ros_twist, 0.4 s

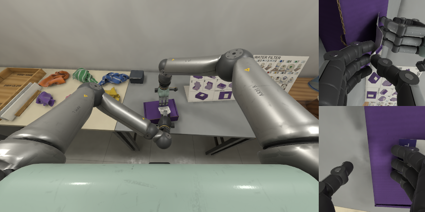R 617 -18 917, 10 6 -99, -98 -15 -10, 59, tips 0 -39 145, 23 37 146, 0 38 146, -23 37 146. L 471 -40 940, 86 -9 -49, 50 2 87, 0, tips 0 7 145, 23 -5 146, 0 -8 147, -23 -5 145. Base. Head 0 56. Camera 127 0 1552, 56 0 -83, 0 -100 0

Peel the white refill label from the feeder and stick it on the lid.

right_twist: {linear: {x: -0.002, y: -0.001, z: 0.041}, angular: {x: 0.00, y: 0.00, z: 0.00}}
right_gripper: {position: 0.059}
right_thumb: {thumb_x: 0.000, thumb_y: 0.000, thumb_z: 0.000}
right_index: {index_x: 0.000, index_y: 0.000, index_z: 0.000}
right_middle: {middle_x: 0.000, middle_y: 0.000, middle_z: 0.000}
right_ring: {ring_x: 0.000, ring_y: 0.000, ring_z: 0.000}
left_twist: {linear: {x: 0.009, y: 0.000, z: 0.001}, angular: {x: 0.00, y: -0.01, z: 0.00}}
left_gripper: {position: 0.000}
left_thumb: {thumb_x: 0.000, thumb_y: 0.000, thumb_z: 0.000}
left_index: {index_x: 0.000, index_y: 0.000, index_z: 0.000}
left_middle: {middle_x: 0.000, middle_y: -0.005, middle_z: 0.002}
left_ring: {ring_x: 0.000, ring_y: 0.000, ring_z: 0.000}
cmd_vel: {linear: {x: 0.000, y: 0.000}, angular: {z: 0.000}}
head: {pan: 0.00, tilt: 0.00}
